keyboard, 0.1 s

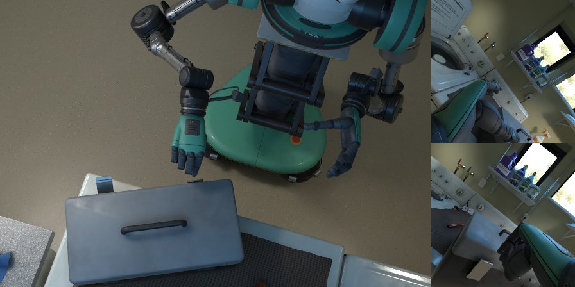R 49 1230 375, -4 84 -54, -6 -54 -84, 0, tips 21 44 80, 17 48 124, 6 44 75, -10 40 66, -22 39 60. L 335 1131 408, -90 -6 -44, -44 0 90, 96, tips 15 12 123, 21 -106 124, 4 -106 125, -13 -107 122, -28 -104 102. Camera 1432, 8 94 34, 100 -8 0

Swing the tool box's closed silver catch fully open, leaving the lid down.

R> f8 s3
